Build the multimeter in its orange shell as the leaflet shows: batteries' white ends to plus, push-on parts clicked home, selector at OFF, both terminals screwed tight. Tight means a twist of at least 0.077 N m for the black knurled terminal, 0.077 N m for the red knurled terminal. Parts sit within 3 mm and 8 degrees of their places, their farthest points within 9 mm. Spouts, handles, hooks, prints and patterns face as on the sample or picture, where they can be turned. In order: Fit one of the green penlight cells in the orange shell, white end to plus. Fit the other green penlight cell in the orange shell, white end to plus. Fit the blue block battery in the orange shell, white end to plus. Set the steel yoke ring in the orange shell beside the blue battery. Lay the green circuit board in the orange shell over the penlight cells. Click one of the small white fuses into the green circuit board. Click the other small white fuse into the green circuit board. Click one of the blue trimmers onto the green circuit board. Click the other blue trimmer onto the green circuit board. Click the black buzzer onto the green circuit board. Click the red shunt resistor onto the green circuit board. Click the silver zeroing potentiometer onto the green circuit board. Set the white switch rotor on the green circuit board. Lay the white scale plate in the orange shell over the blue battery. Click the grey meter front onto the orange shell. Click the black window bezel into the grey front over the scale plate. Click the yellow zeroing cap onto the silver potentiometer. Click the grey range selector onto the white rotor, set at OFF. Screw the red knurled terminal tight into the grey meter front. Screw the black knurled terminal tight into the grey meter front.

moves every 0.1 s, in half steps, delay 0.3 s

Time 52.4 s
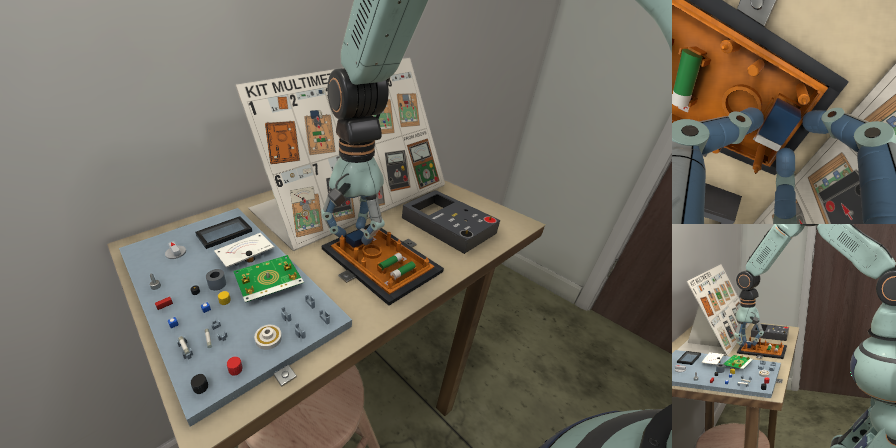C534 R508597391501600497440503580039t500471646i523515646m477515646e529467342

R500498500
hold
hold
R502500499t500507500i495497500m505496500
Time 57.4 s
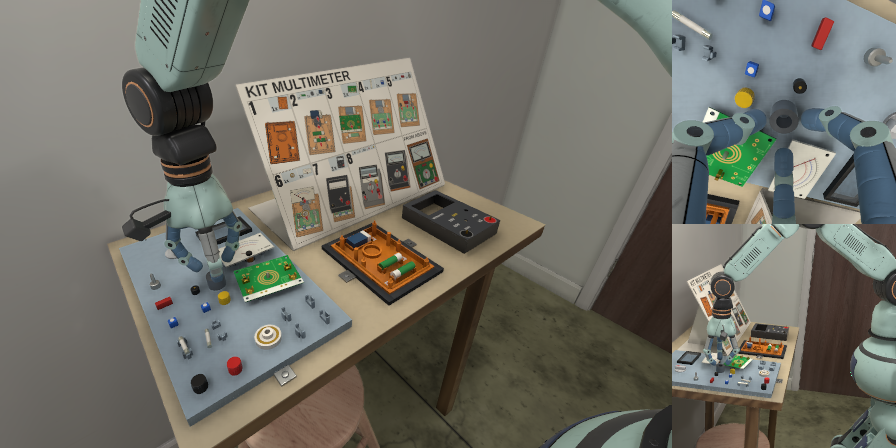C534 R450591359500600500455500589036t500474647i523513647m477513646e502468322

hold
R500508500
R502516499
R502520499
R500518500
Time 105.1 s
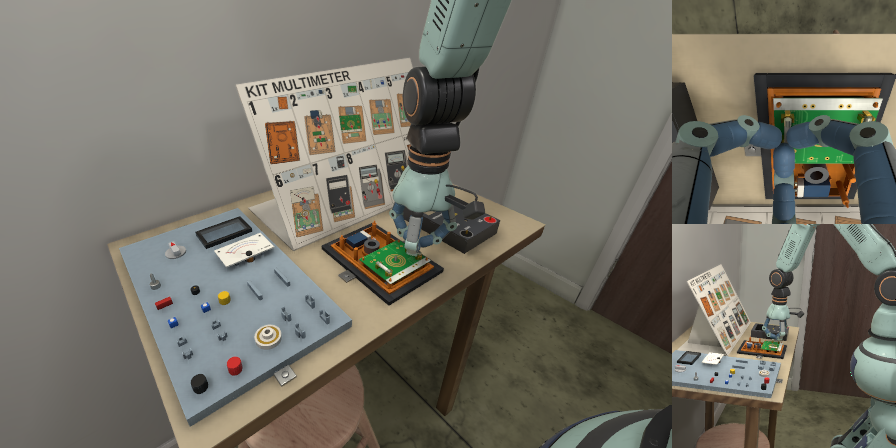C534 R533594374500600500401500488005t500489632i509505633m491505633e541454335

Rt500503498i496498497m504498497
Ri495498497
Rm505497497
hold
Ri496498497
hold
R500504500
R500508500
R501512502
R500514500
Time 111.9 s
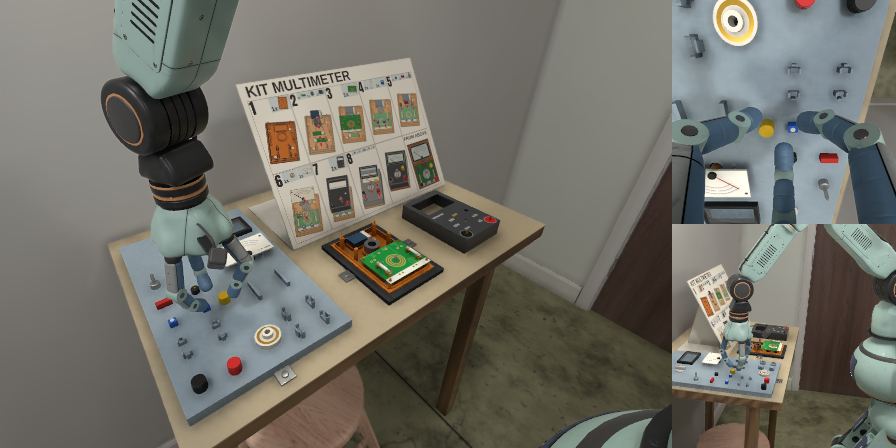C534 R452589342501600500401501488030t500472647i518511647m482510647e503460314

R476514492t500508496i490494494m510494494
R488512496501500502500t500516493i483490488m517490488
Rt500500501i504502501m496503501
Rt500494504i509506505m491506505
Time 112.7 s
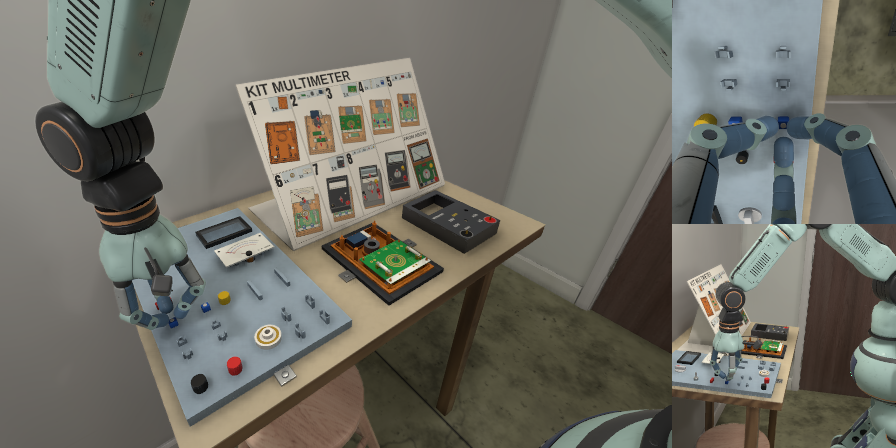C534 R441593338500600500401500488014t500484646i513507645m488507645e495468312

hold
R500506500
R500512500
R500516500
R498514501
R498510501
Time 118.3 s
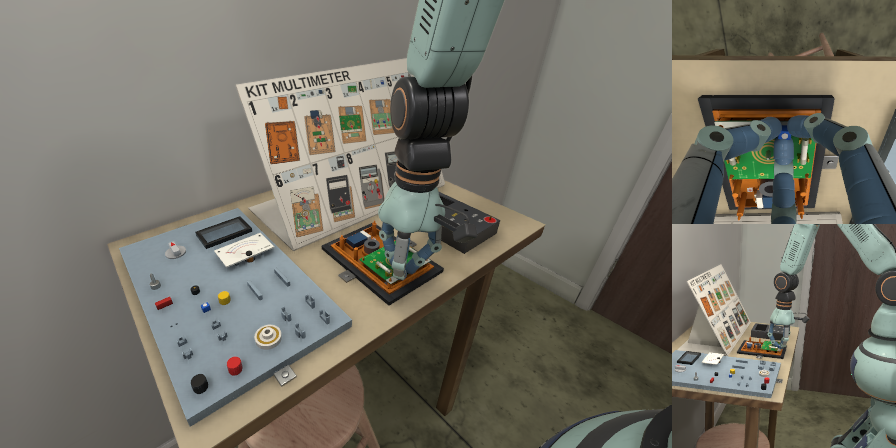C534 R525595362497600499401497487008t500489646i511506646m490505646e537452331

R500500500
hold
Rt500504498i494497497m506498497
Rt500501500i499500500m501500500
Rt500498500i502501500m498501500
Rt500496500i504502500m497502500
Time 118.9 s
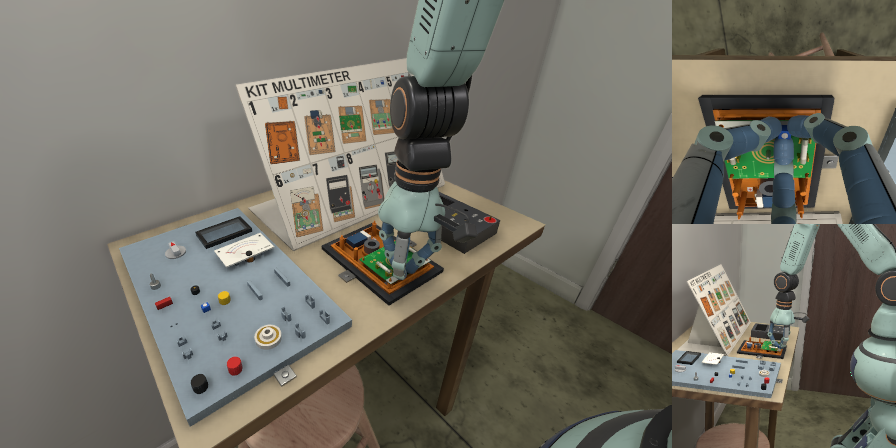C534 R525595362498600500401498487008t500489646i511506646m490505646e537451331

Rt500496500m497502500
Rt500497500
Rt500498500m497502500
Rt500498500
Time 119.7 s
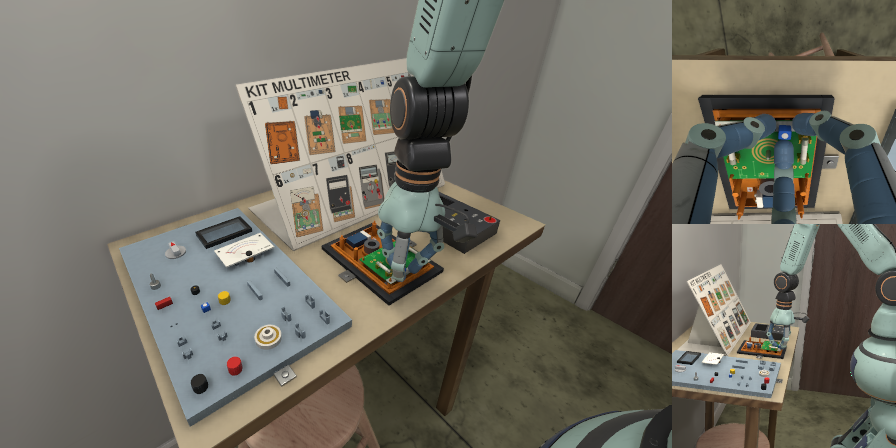C534 R525595362498600500401498487019t500483646i515508646m485509647e537451331

R500490500
hold
hold
R496500501t500504500i496498500m504498500
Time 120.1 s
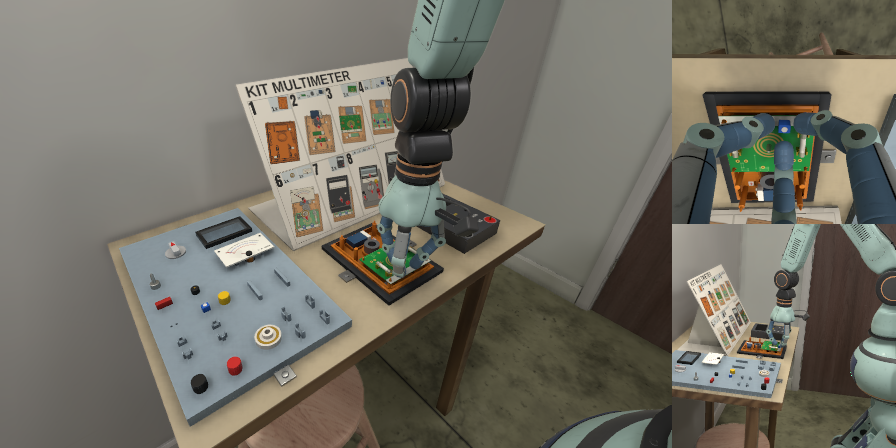C534 R525592362498600500401497487021t500482646i516509646m484509647e538449329

R494500500499500498500
R494500500501500497500t500504500i496498500m504498500
R494500500501500497500t500504500i496497500m505497500
R494498500t500504500i496498500
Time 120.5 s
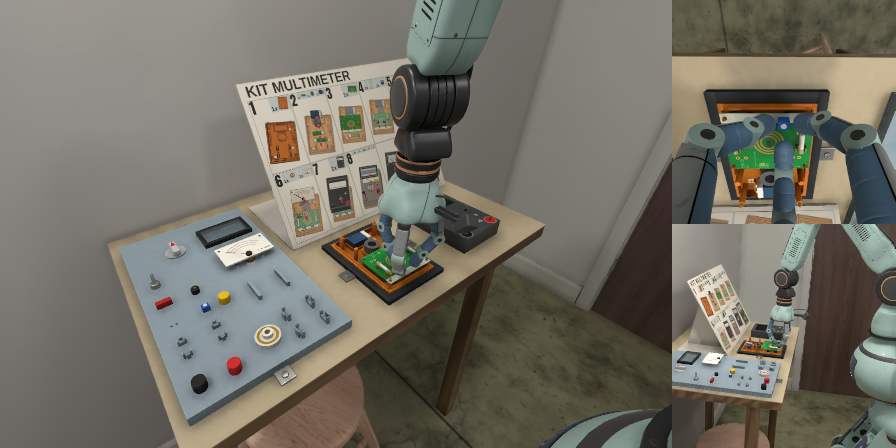C534 R525591362498600499401498487018t500484646i515509647m485508647e538449328

R494500500499500498500t500504500i496497500m505497500
R497506499t500504500i495497500m505497500
R500512500t500504500i495497500m505497500
R500514500t500504500i495497500m504498500
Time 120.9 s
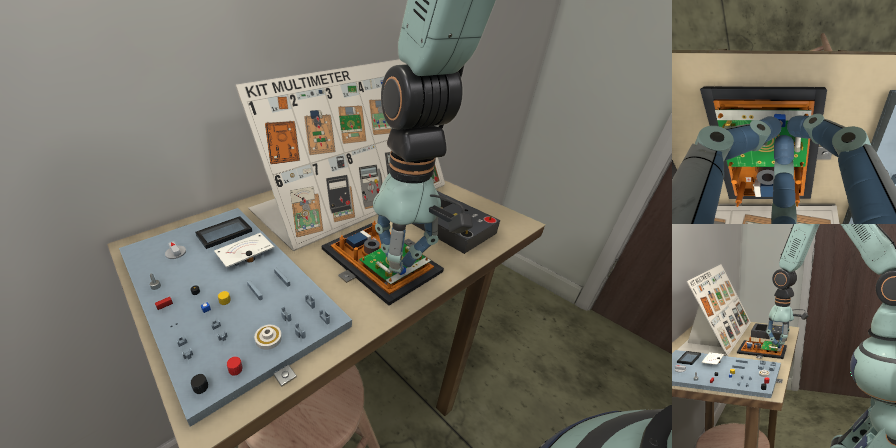C534 R524591362499600500401499487007t500489646i510506647m490506647e537449328

R500518500t500504500
R498522501t500507497i488493493m512493493
R498528501500500500500t500517490i475485480m526484480
R496528499t500526480i464478463m537478463
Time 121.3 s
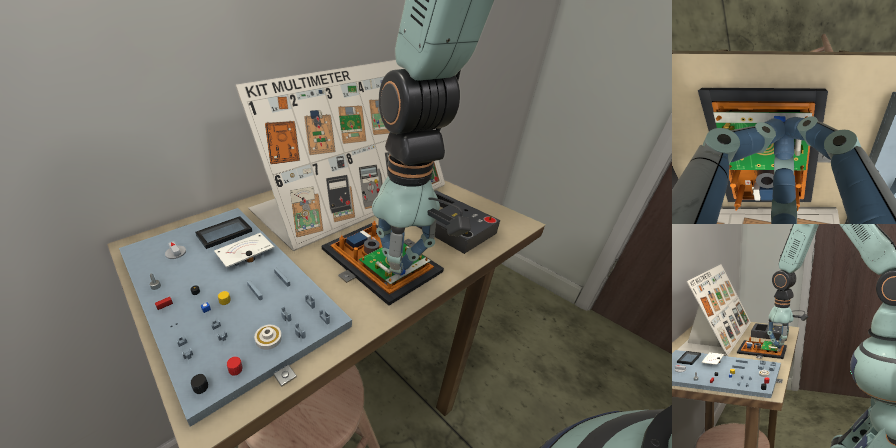C534 R524592362500600500401500487000t500493646i507504648m493504648e536450329

R494524500t500523484i467480469m533480468
R496512499i467480468m533480468
R498498501t500523484m534480467
R498484501t500524483i466480466m534479466
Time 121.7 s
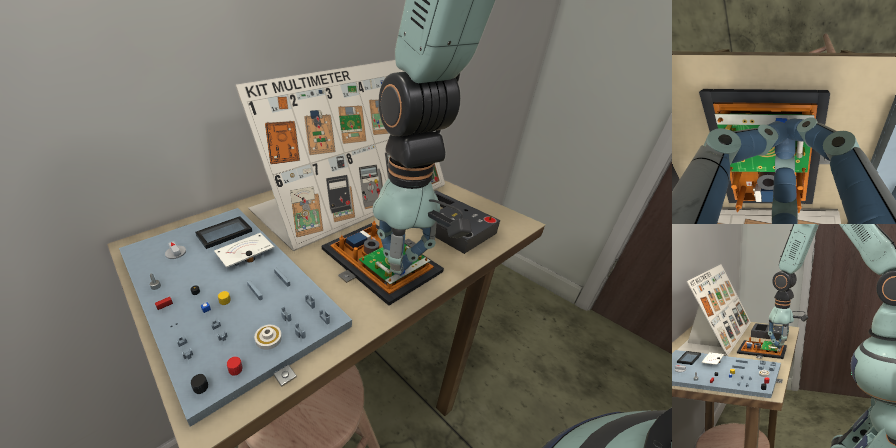C534 R524593362501600501401501487000t500496644i506504647m495504647e536451329

R498474501t500524483i466480467
R499480498t500525482i465479465m535478464
Rt500526481i464479463m536478462
Rt500527480i464478462m537478461
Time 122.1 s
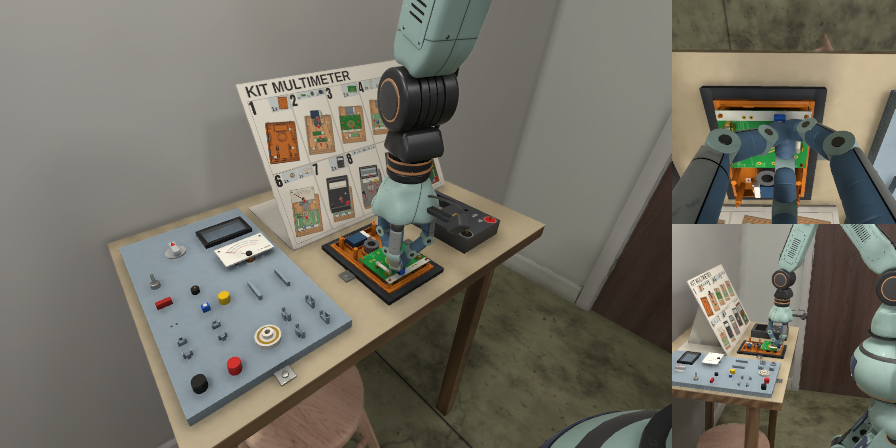C534 R523591362500600500401500487000t500496644i505504647m495504647e536450328

Ri463478461m537477460
R498498501
R491492499t500518487i472483474m528483473
R479486495t500500497i493496491m507495491
R451490488t500487501i509505499m491505499
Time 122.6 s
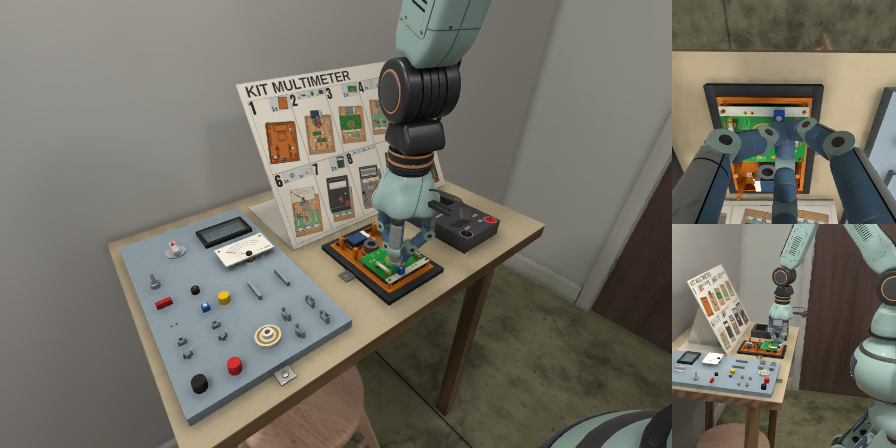C534 R523589362500600500401500487000t500496644i505504647m495504647e537448326

R424496483t500486502i511507501m489507501
R408502480
R398504477
R393506474i502501500m498501500
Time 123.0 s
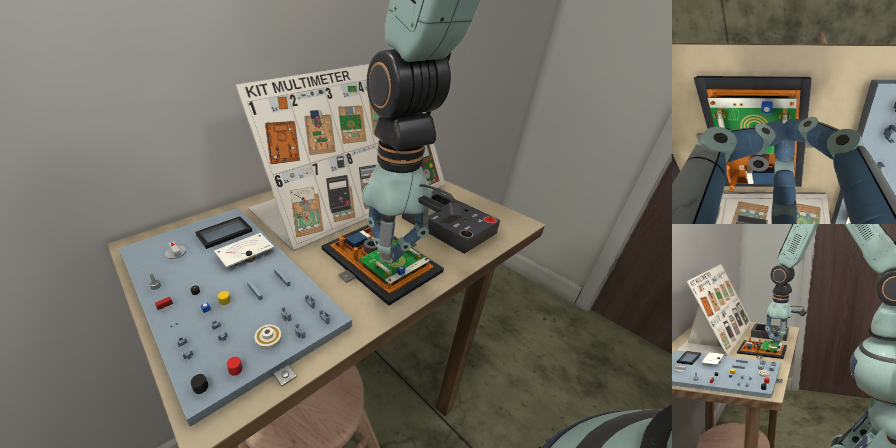C534 R518587361500600500401500487000t500493643i507504645m493504645e535447324

R396506476t500500501
R396506476m500499500
R396508476i500499500m500499500
R396506476501502502500t500501500
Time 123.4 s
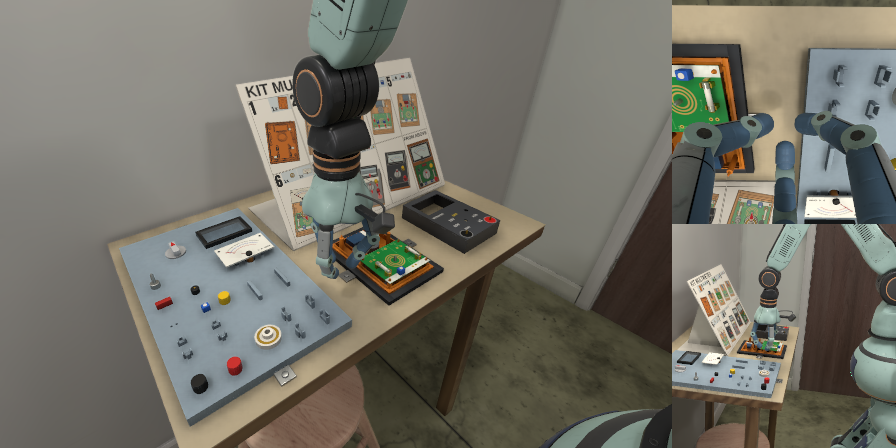C534 R497588356501600500401501487022t500481646i516510647m484510647e524450321

R396506476i499499500
R403508477t500501500
R414508480
R428510483
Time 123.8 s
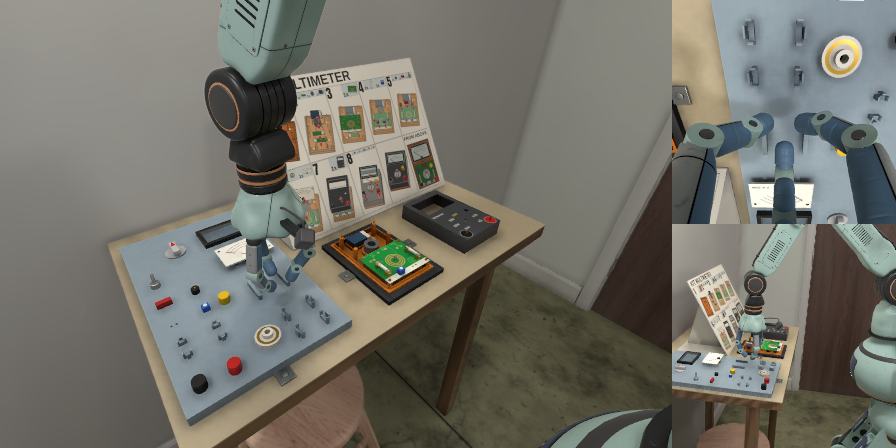C534 R474589351501600500401501488021t500481647i516510647m484510647e513455318

R447514489
R468514492
R483514495
R494508500
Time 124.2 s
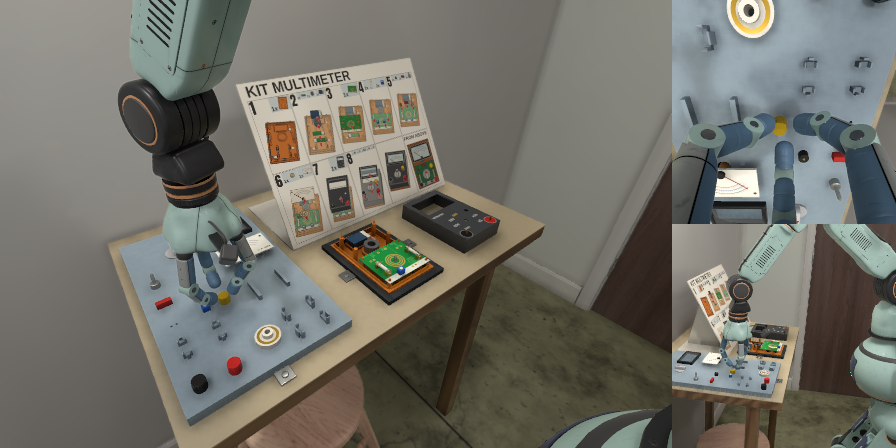C534 R455591346501600501401501488020t500482647i515509647m484509647e503462316

hold
hold
hold
R502506499
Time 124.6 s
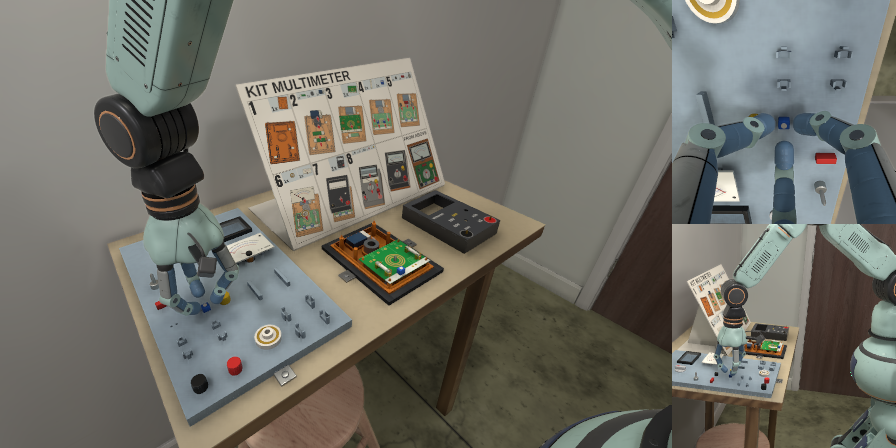C534 R450593345500600501401500488020t500482647i515509647m484509647e500465316

R501512497
R499514498
R500512500
R500510500
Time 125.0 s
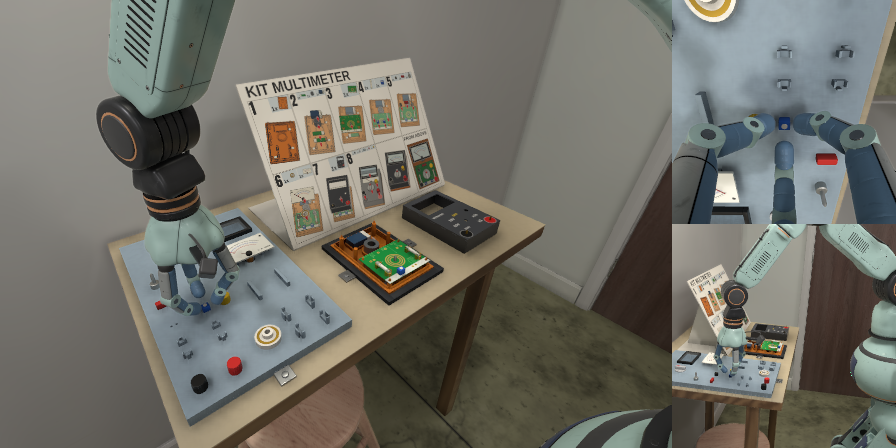C534 R450594345500600501401500488020t500482647i515509647m484509647e499465316

R500506500
hold
hold
Rt500505500i496497500m505497500
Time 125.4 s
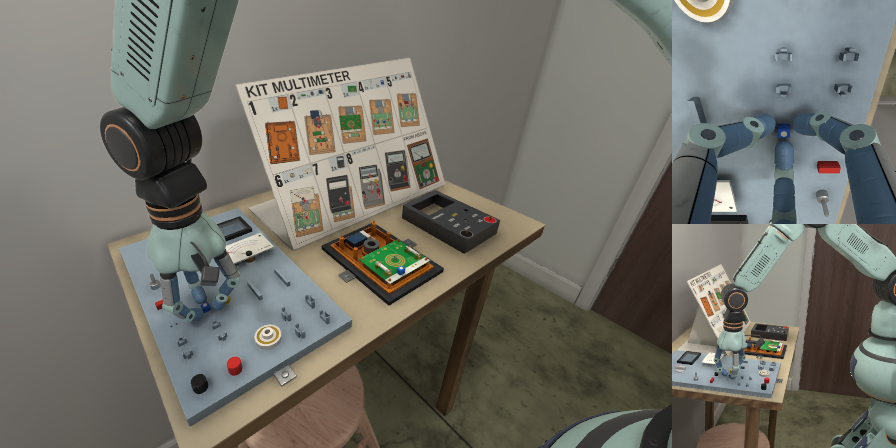C534 R450597345500600501401500488020t500482647i515509647m484509647e498467317

hold
Rt500505500i496497500m505497500
Rt500505500i495497500m505497500
Rt500501499i498499499m502499499
Rt500504498i494497497m506496497
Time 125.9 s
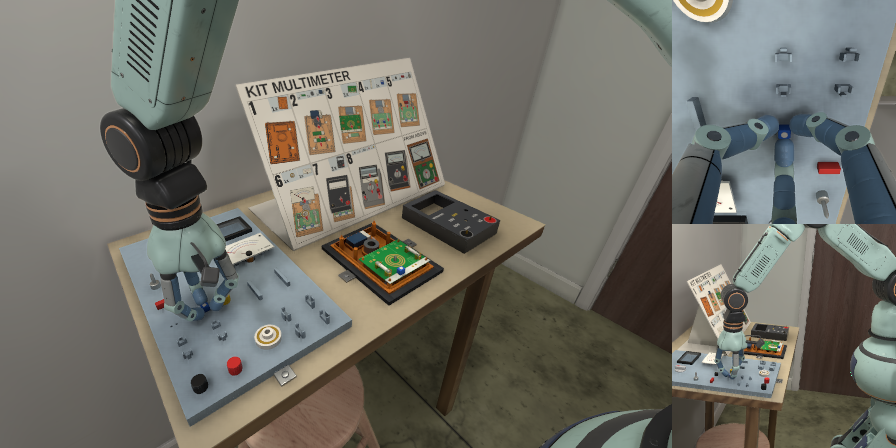C534 R450597345500600501401500488012t500487647i512507647m488507647e498467317

Rt500507496i490495494m510494494
Rt500509495i489494493m512493492
Rm512494493
Rt500508496
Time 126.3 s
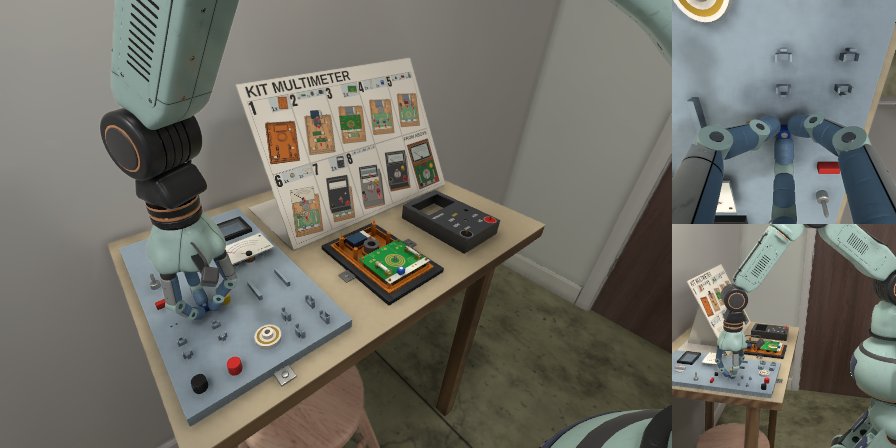C534 R450597345500600501401500488009t500488647i511506647m489506647e498467317

hold
hold
R502486499
R509474497
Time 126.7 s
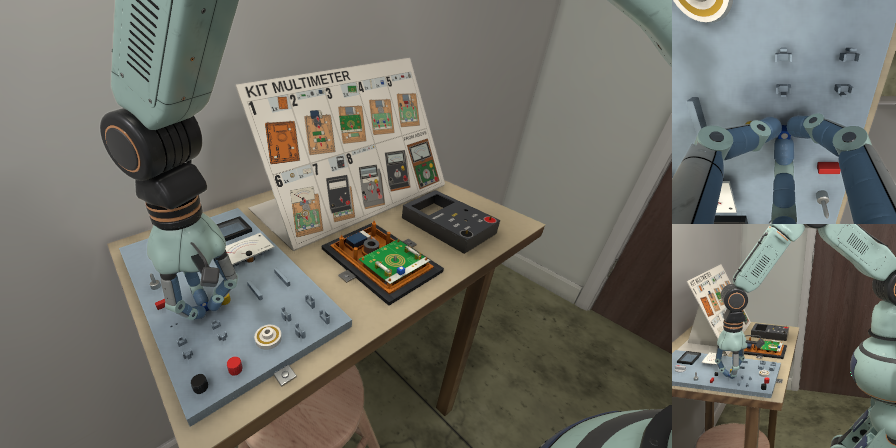C534 R450597345500600501401500488008t500489646i511506646m490506647e498467317

R538474487
R570482481
R592486497
R603490516
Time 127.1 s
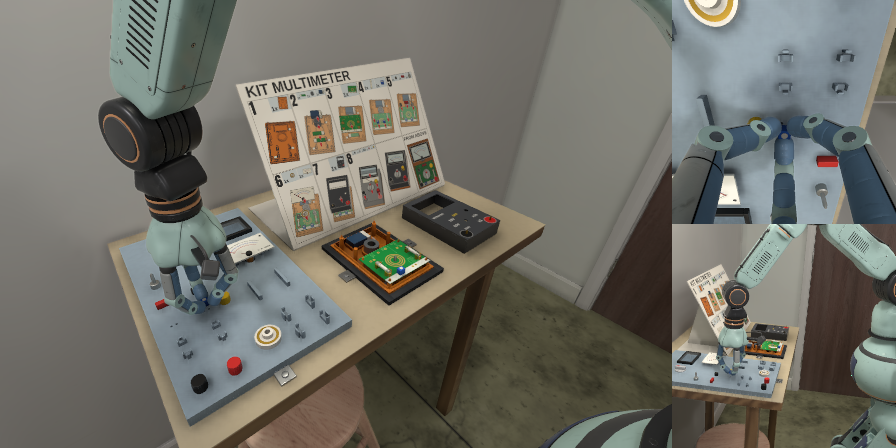C534 R452593344500600501401500488008t500489646i511506646m490506647e500465316

R604494529500500500500
R606494534
R603492538501500502500
R603492538
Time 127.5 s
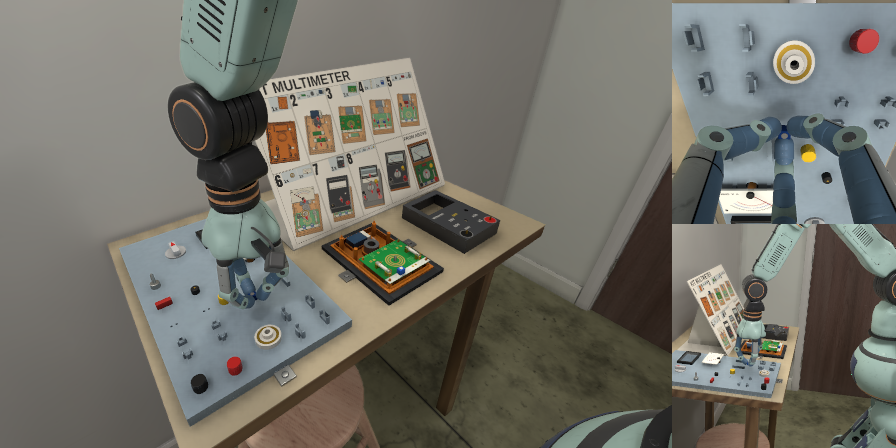C534 R472591345499600501401499488008t500489646i511506646m490506647e509456316

R603494538
R602494536502502499500
R603492538
R603494538
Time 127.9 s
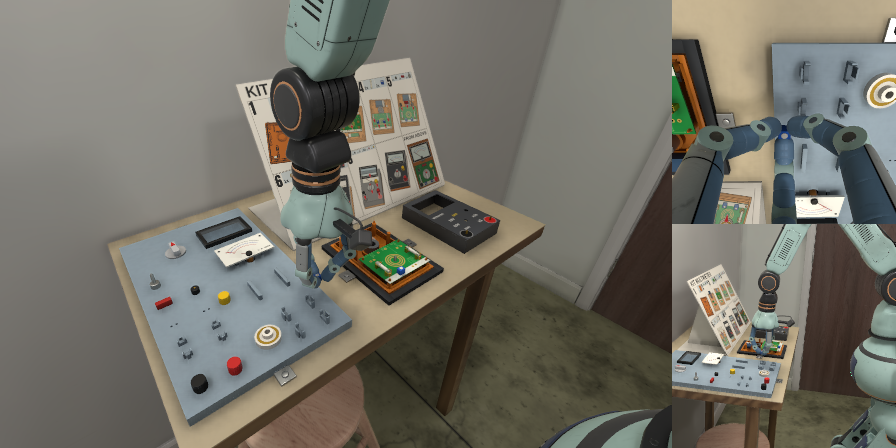C534 R495589353498600501401498488008t500489646i511506646m490506647e522450320

R596496536
R591500533502500499500
R573508525
R554518519
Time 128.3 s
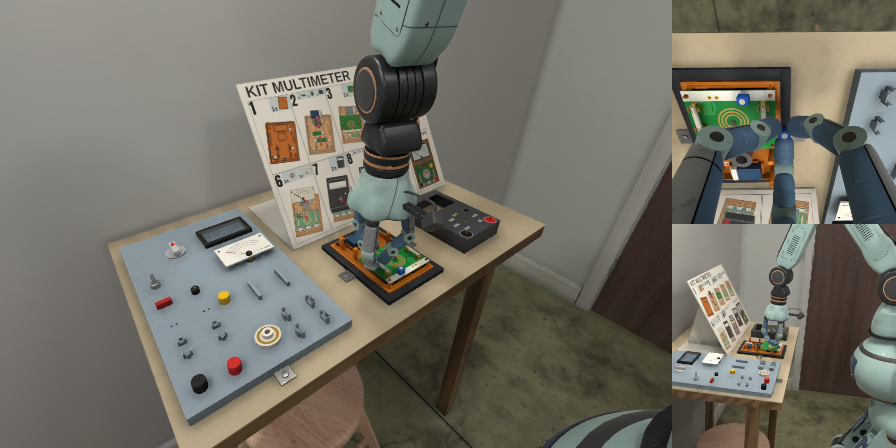C534 R517588361497600502401497489008t500489646i511506646m490506647e533447324

R532522512
R513520506
R503512501
hold
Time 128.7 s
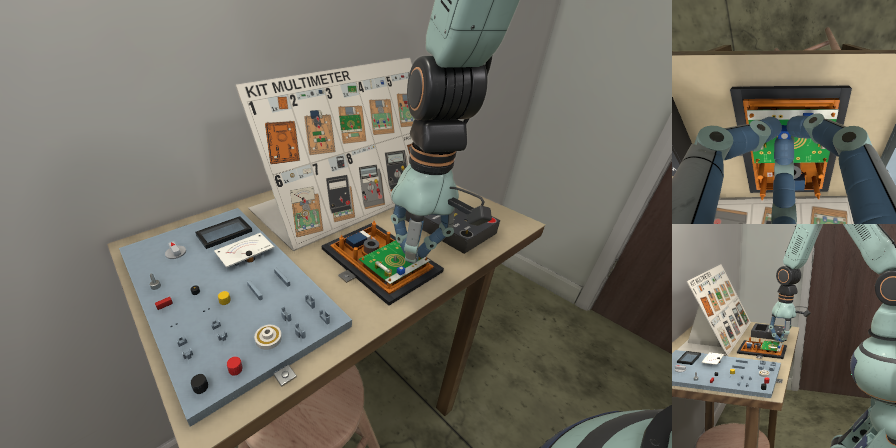C534 R531590366497600502401497489008t500489646i511506646m490506647e541448328

hold
hold
R499502498
R499504498497498499500
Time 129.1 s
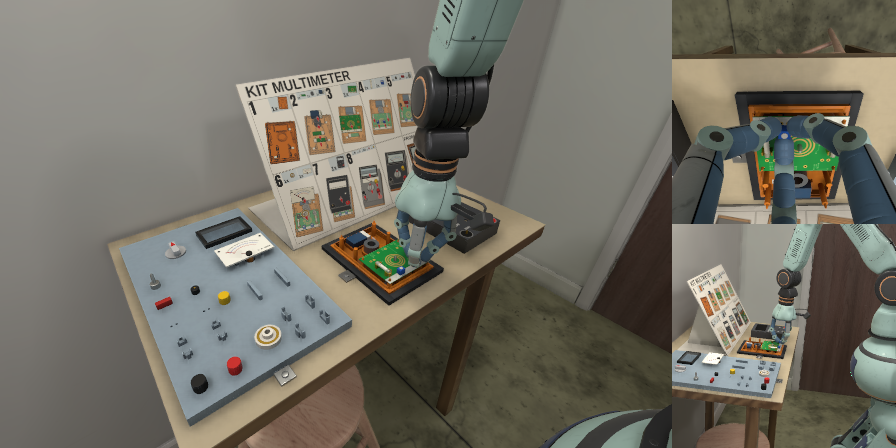C534 R532592366497600502401498489008t500489646i511506646m490506647e542450331

R500508500
R499510503
R498510501
R500508500
hold
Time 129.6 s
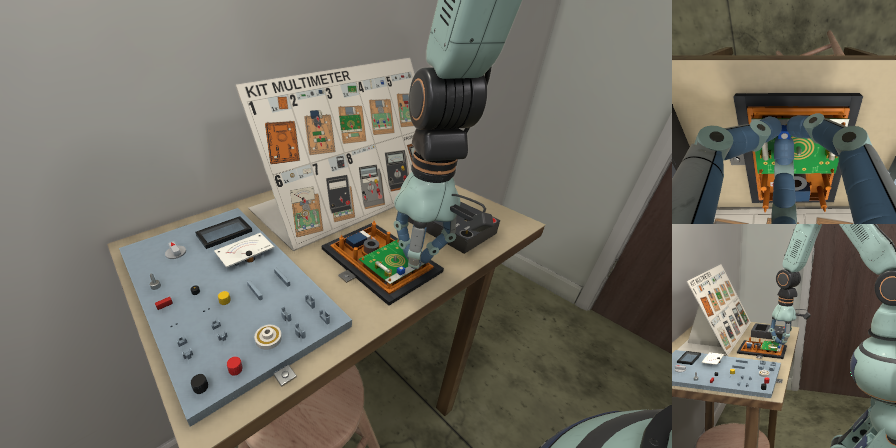C534 R532593366498600501401498488008t500489646i511506646m490506647e541451331

R500500500
hold
hold
hold
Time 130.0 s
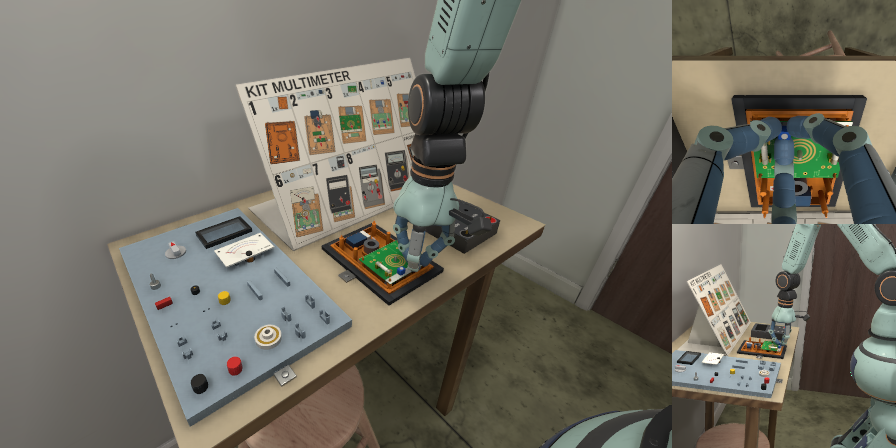C534 R532595366498600501401498488008t500489646i511506646m490506647e541452332

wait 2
Rt500506497i492496496m509495495
R500500500t500502499i497499499m503498499
Rt500499500i501501500m499501500
Rt500497500i503501500m497502500
Rt500495500i504502500m496502500
hold
